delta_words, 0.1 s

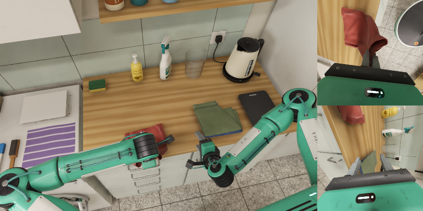R 156 858 399, -22 50 84, -12 -87 48, 60. L -63 825 321, -6 97 25, 25 26 -93, 7. Base. Camera 1871, -1 83 56, 100 2 0

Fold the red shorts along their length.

R right 0 L left 1 up 2 tipnear 1 B500500500
